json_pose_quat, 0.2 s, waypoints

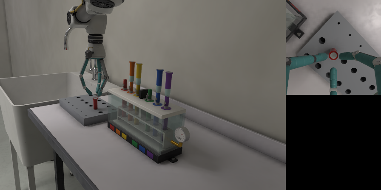R 545 -176 109, 0 0 -100, 1 100 0, 28, tips 0 -21 200, 18 10 199, -18 10 200. Base. Camera -109 -895 411, 77 56 -30, 60 -80 5
{"arm": {"position": [0.545, -0.176, 0.109], "rotation": [0.002, -0.005, -1.000, -0.001], "gripper": 0.028, "thumb": [0.000, -0.021, 0.200], "index": [0.018, 0.010, 0.199], "middle": [-0.018, 0.010, 0.200]}, "base": [0.000, 0.000, 0.000]}

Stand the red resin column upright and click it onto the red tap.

{"arm": {"position": [0.543, -0.176, 0.106], "rotation": [-0.001, -0.005, -1.000, -0.001], "thumb": [0.000, -0.020, 0.199], "index": [0.017, 0.010, 0.199], "middle": [-0.019, 0.011, 0.200]}}
